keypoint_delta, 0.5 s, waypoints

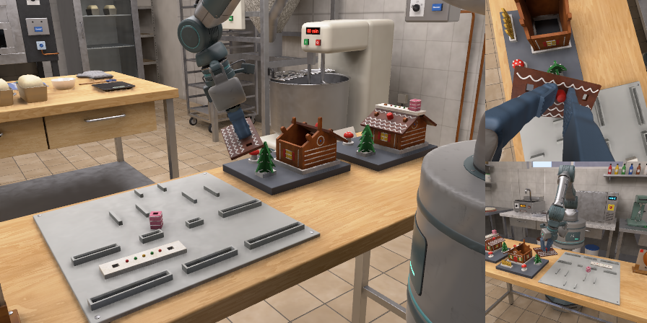R -6 269 998, 35 93 5, 11 1 -99, 16. Base. Camera 1236, -1 33 95, 100 3 0

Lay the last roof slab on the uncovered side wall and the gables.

R592494570526487501546477519 B500500500
